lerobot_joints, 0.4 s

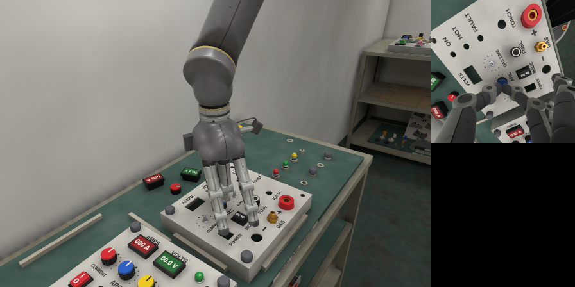R joints -1 45 16 113 -30 31 -126, 526 129 99, -3 2 -100, -87 49 4, 0, tips 0 -13 175, 30 105 172, 0 5 177, -30 103 173. Torso joints 940. Base. Camera 179 510 501, 60 -65 -48, -75 -66 -5
{"j1.pos": -0.8, "j2.pos": 44.8, "j3.pos": 16.3, "j4.pos": 112.7, "j5.pos": -30.5, "j6.pos": 31.2, "j7.pos": -125.5, "grip.pos": 0, "thumb_x.pos": 0.0, "thumb_y.pos": -12.8, "thumb_z.pos": 175.5, "index_x.pos": 30.3, "index_y.pos": 104.6, "index_z.pos": 171.8, "middle_x.pos": 0.0, "middle_y.pos": 5.5, "middle_z.pos": 176.8, "ring_x.pos": -30.3, "ring_y.pos": 103.3, "ring_z.pos": 173.2, "t1.pos": 939.8, "forward.pos": 0.0, "left.pos": 0.0, "turn_left.pos": 0.0}

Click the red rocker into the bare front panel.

{"j1.pos": 4.0, "j2.pos": 45.5, "j3.pos": 16.6, "j4.pos": 108.0, "j5.pos": -29.0, "j6.pos": 36.1, "j7.pos": -127.7, "grip.pos": 26, "thumb_x.pos": 0.0, "thumb_y.pos": -33.6, "thumb_z.pos": 175.7, "index_x.pos": 30.3, "index_y.pos": 124.1, "index_z.pos": 157.6, "middle_x.pos": 0.0, "middle_y.pos": 31.2, "middle_z.pos": 178.2, "ring_x.pos": -30.3, "ring_y.pos": 119.3, "ring_z.pos": 161.4, "t1.pos": 940.3, "forward.pos": 0.1, "left.pos": 0.0, "turn_left.pos": 0.0}
